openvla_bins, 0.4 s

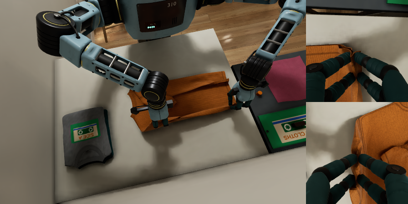R 24 73 664, 8 53 85, -20 -82 53, 0, tips 18 -7 132, 19 9 131, -19 7 132, -19 -10 132. L 365 12 738, 9 56 82, 20 80 -57, 0, tips 18 2 131, 19 -13 130, -19 -9 131, -19 7 132. Base. Camera 754, -4 -35 -93

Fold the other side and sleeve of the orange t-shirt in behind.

122 105 137 115 131 127 1 128 128 128 128 128 128 128 128 128 128 128 128 126 121 130 110 131 127 1 128 128 128 128 128 128 128 128 128 128 128 128 128 128 128
